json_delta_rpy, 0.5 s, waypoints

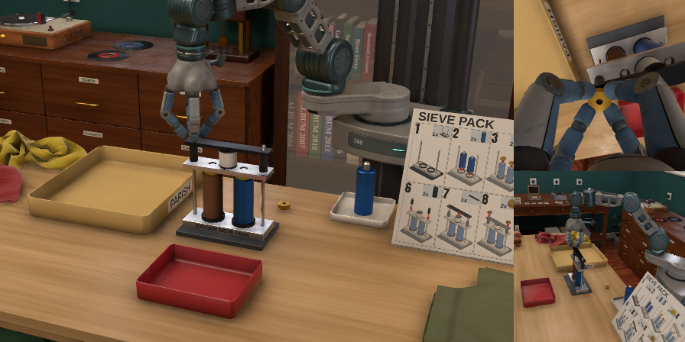R 632 -208 229, 0 0 -100, 77 64 0, 22, tips 0 -20 156, 21 0 156, 0 20 156, -20 0 156. Base. Camera 1859 668 777, -79 -46 -39, -51 86 1

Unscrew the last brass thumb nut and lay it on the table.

{"arm": {"position": {"x": -0.9, "y": 0.3, "z": 1.9}, "rotation": {"roll": 0.1, "pitch": -0.1, "yaw": 65.9}, "grip": 0.04, "thumb": {"thumb_x": 0.0, "thumb_y": 26.7, "thumb_z": -15.9}, "index": {"index_x": -37.2, "index_y": 0.0, "index_z": -27.6}, "middle": {"middle_x": 0.0, "middle_y": -40.4, "middle_z": -29.9}, "ring": {"ring_x": 36.9, "ring_y": 0.0, "ring_z": -26.9}}, "base": {"forward": 0.3, "left": 0.0, "turn_left": 0.0}}
